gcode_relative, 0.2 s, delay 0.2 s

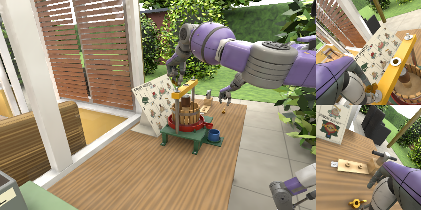R 377 -491 76, 0 0 -100, 67 -74 0, 27, tips 15 17 124, 15 76 126, 7 43 74, -10 40 66. L 639 -49 332, 0 0 -100, -71 70 -1, 6, tips 15 -33 124, 15 -63 125, 6 -45 63, -10 -43 56. Base. Camera 533 717 529, 23 -90 -37, -97 -24 -4

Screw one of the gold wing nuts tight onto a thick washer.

T2 G91 G1 X0.0 Y0.0 Z0.0 A0.0 B0.0 C0.0 S0.0
